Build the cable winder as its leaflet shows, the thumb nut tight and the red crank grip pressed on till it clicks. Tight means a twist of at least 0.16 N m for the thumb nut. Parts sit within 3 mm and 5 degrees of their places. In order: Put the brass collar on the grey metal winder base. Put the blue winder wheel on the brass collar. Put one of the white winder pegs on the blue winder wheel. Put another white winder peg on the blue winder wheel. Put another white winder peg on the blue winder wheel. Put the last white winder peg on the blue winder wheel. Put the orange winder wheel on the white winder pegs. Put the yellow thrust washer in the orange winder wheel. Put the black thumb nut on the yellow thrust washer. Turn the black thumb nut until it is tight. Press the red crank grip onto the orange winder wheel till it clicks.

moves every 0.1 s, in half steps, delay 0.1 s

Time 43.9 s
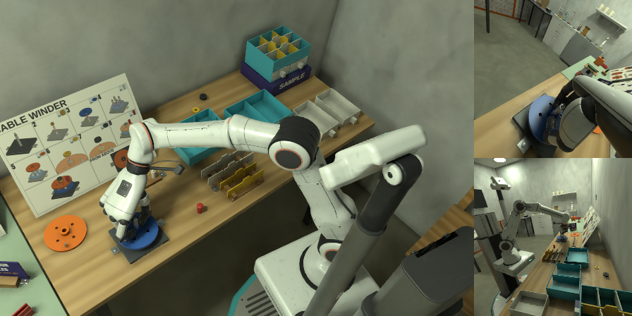C550 R442771404505600494450497414008t525545654i526584656m509564589r485561579l469560572e541670407

hold
hold
R502498500t501510496i502490495
Rt501504498i501495498
Rt500499500i499500500
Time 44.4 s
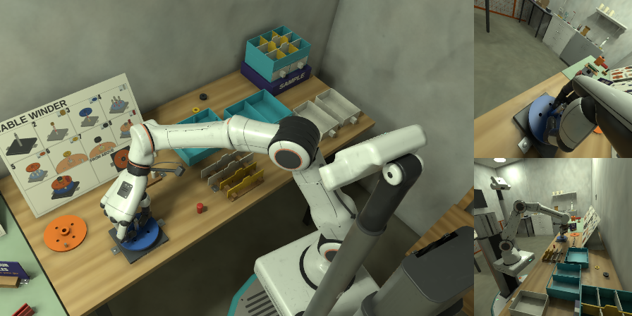C550 R442772404505600493450497414008t524545654i526584656m509564589r485561579l469560572e541670408

Rt500499500i500501500
Rt500499500i500502500
Rt500498500i500502500
Rt500496500i500504499
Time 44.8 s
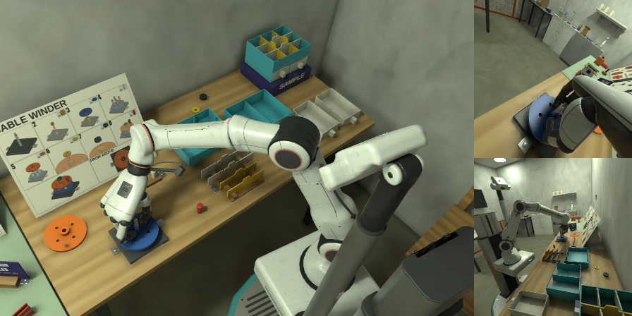C550 R442772404505600494450497414012t524542654i525587657m509564589r485561579l469560572e542670407

Rt500494500i499507499m500498507r500498506l501498505
Rt500497500i499506500m500499508r500498505l501496507
Rt500500501m500500509r500497509l501497508
Rm500500508r500500505l500500505
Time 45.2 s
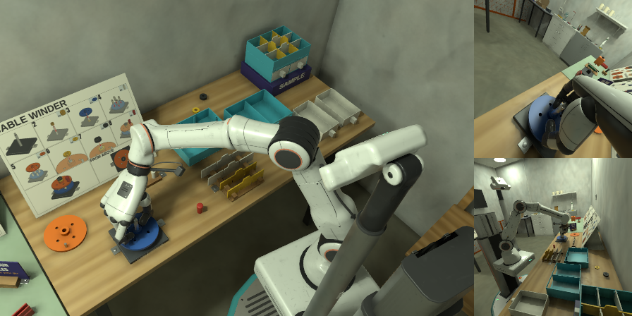C550 R442772404505600494450497414019t524538654i524594656m509563598r486558586l469556579e542670408

R502494498t500501500m500499507r500501505l500501504
R502490498t500501500r500500503l501500502
R502478500m500500502
R502464500r500499502l501499501
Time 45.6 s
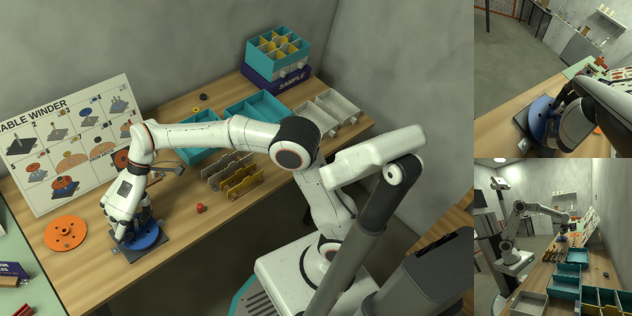C550 R442770404505600494450497414017t524539655i524594656m509562605r486558591l470556583e542670407

R502448500r500499502l500499502
R502434498
R502428500
R502430500l501500500
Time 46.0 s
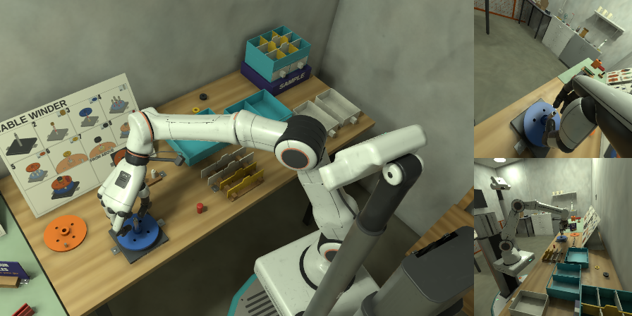C550 R442757404504600494450497414017t524539655i524594656m509562605r486557593l469555585e546668406

R502444500
R502464498
R502482498
hold
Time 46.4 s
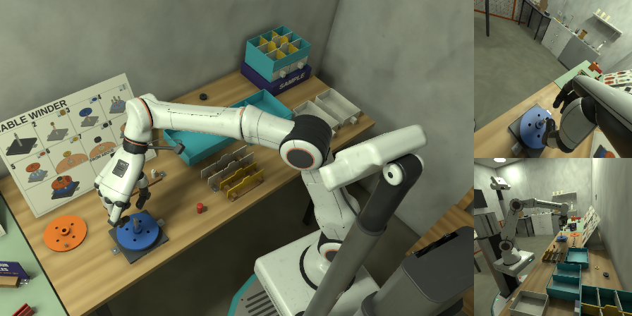C550 R442748404504600494450497414017t524539655i524594656m509562605r486557593l470555585e547667405

hold
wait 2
Ri500501501
Rt500494507i498508510
Rt499478519i496526520
